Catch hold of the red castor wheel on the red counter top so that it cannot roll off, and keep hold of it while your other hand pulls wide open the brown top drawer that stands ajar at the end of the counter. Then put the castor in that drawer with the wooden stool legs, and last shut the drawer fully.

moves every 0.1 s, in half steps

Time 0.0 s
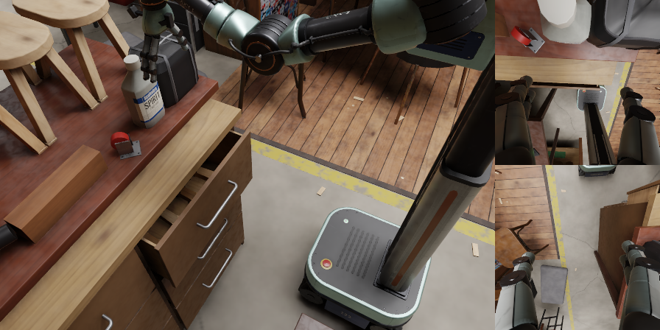C550 R499636561500600500452500413126t500425646i512574647m488574647e565604524 L441636457500600500549500587126t500575645i512426647m488426647e507604420

R503498498 L503498498t500499500i500501500m500501500
L501500494501498502500t500491500i500509500m500509500
L499504491502496503500t500488500i500512500m500512500
L493510483503492505500t500489500i500511500m500511500
L487516470506488506500t500492500i500511500m500511500
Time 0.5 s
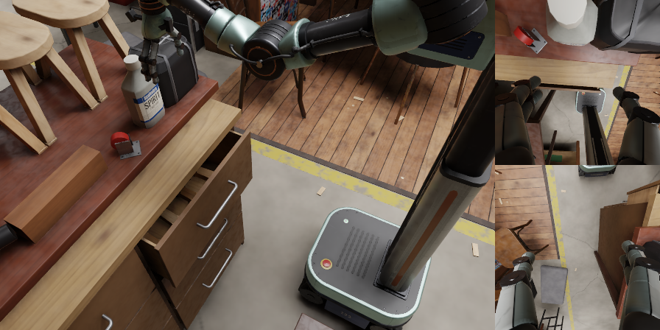C550 R499636561500600500451500413126t500425646i512574647m488574647e565604524 L440638455498600501546500589109t500564646i512438647m488438647e508606419

L482524459508482509500t500494500i500511500m500511500
L479530454510478510500t500494500i500511500m500511500
L476530451511476512500t500494500i500511500m500511500
L476530451511478512500t500493500i500511500m500511500
L478530450511478512500t500492500i500510500m500510500
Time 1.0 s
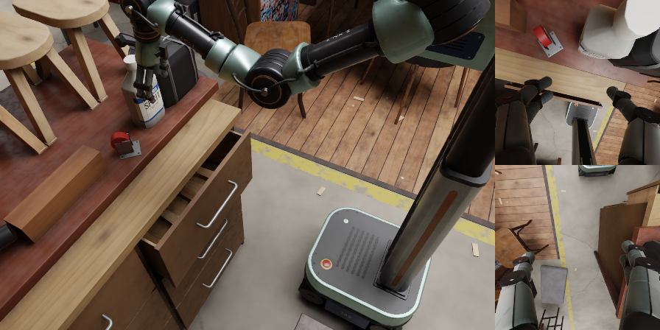C550 R499636561500600500452500413126t500425646i512574647m488574647e565604524 L433647442487599509526494596079t500552646i512456647m488456647e509615407

L477530448512478511500t500492500i500504500m500504500
L475530452512478511500t500491500i500504500m500504500
L472530456511478512500t500491500
L472528466511478512500t500499499i500505499m500505499
L472526476511478512500t500486498i500514498m500514498
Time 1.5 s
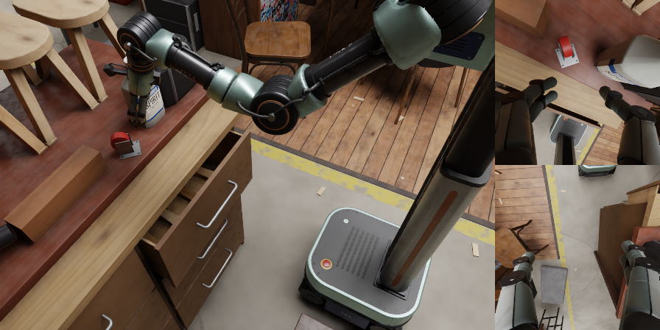C550 R499636561500600500451500413126t500425646i512574647m488574647e565604524 L424655431474595516506486599062t500542646i512463646m488463646e511621394

L471526486511478512500t500495500i500503500m500503500
L471522496512478514500t500499500i500496500m500496500
L472520502511480512500i500493501m500493501
L476516504510482510500t500503500
L483510507507486510500
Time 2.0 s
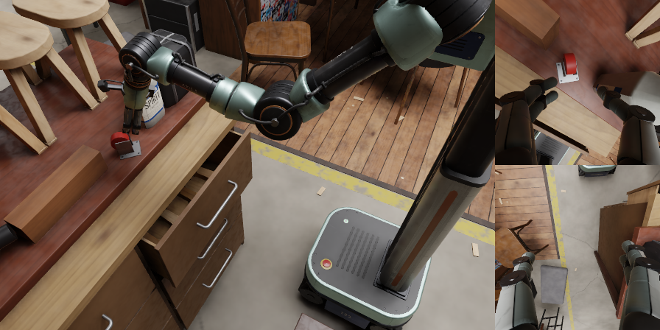C550 R499636561500600500452500413126t500425646i512574647m488574647e565604524 L416661431461590518490476597060t500539645i512462647m488462647e512623391

L492506506504490507500
L498502504
hold
hold
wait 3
L504494499
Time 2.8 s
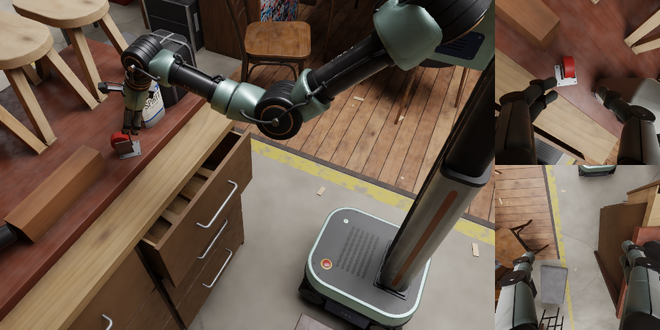C550 R499636561500600500452500413126t500425646i512574647m488574647e565604524 L415662432459589518487474596060t500539645i512462647m488462647e513623392

hold
L504496499
hold
hold
L499504498500498500500
L494512499
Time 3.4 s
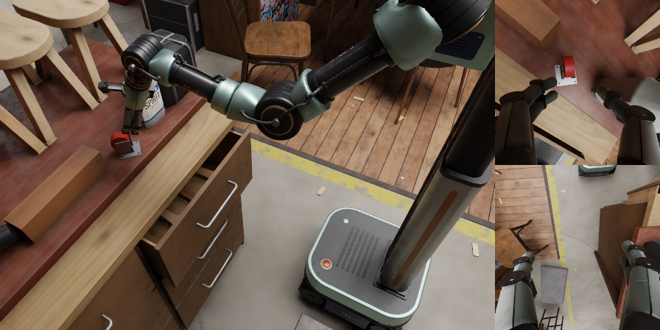C550 R499636561500600500452500413126t500425646i512574647m488574647e565604524 L415662431459589518487474596060t500539645i512462647m488462647e513623392

L489524498500494500500
L483536497501492502500
L481546496501492502500
L479548495500494500500
L481544493498496501500
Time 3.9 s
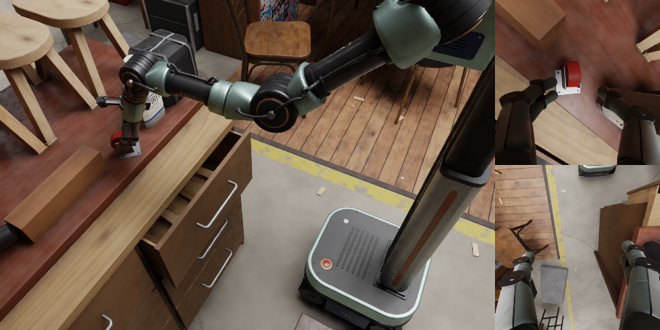C550 R499636561500600500451500413126t500425646i512574647m488574647e565604524 L409673431458589516481474595060t500539645i512462647m488462647e510620395

L487538495
L491532497
L492524496
L495518496
L499510498
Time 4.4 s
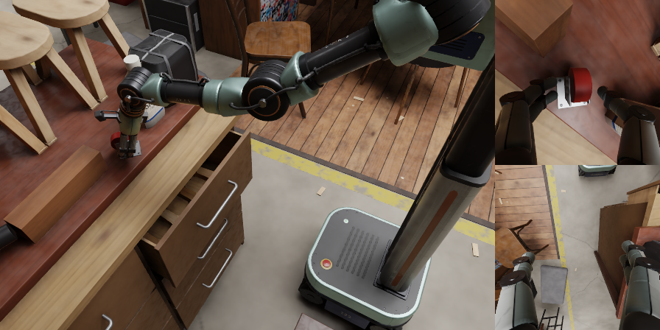C550 R499636561500600500452500413126t500425646i512574647m488574647e565604524 L406681430457589515481475595060t500539645i512462647m488462647e506615398

hold
L504498499
hold
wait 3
Rt500508500i500492500m500492500 Lt500495500i500505500m500505500
Rt500512500i500488500m500488500
